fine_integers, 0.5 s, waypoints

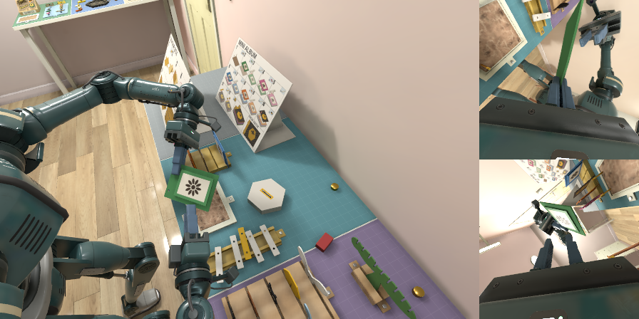R 414 -109 202, 23 97 -1, -37 8 -93, 26. L 420 37 192, -50 -71 -49, -37 -34 87, 2. Base. Camera 434 -433 711, 22 62 -75, 91 -40 -7
41386,-10885,20170,-15048,4791,1189,2581,42036,3747,19247,19664,-7367,-3039,220,0,0,0

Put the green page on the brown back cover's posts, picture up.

40692,-11460,18285,-10017,9709,5974,2581,42038,3743,19239,19666,-7363,-3038,23,-41,-16,0
